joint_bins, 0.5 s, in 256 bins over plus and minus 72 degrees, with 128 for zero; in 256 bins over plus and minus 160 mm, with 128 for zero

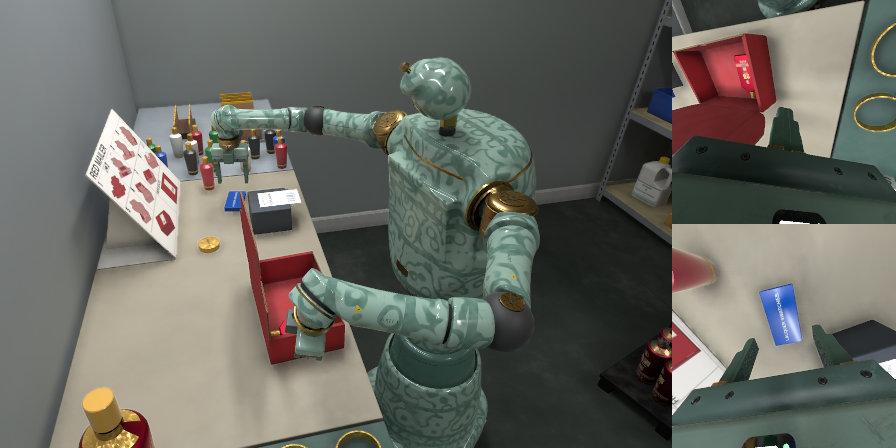R joints 68 69 -51 70 117 -119 -33, 474 -572 94, 1 0 -100, -94 35 -1, 76. L joints 97 54 -82 85 145 -105 39, 522 268 177, -4 -42 -91, 43 81 -40, 0. Torso joints 335. Base. Camera 731 879 875, -33 -76 -56, -92 39 1

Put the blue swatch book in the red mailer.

127 127 128 125 126 130 126 177 128 128 128 128 128 128 128 0 128 128 128 128
